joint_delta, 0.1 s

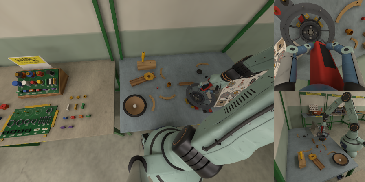R joints 49 21 118 21 37 -87, 318 -308 199, 16 5 -99, 92 36 17, 40, tips 0 -24 145, 22 17 145, -29 14 146. Torso joints 317. Base. Camera 34 203 751, 48 -5 -87, -10 -99 0

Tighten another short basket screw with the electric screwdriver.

R514473534499479595485t500515494i468487481m537489481 B500500500
